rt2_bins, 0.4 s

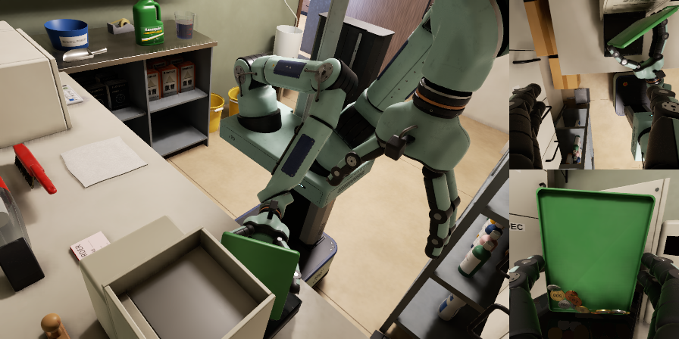R 599 335 122, 85 52 13, 52 -85 0, 145, tips 0 -87 176, 15 80 178, -15 80 178. L 490 478 363, 0 0 -100, 0 -100 0, 152, tips 0 92 177, 15 -91 178, -15 -91 178. Camera 929 564 706, -61 -50 -62, -70 70 12

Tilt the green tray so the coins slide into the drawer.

0 122 124 130 138 111 127 38 128 128 128 128 128 128 128 128 128 128 128 128 128 128 128 0 128 128 128 128 128 128 128 128 128
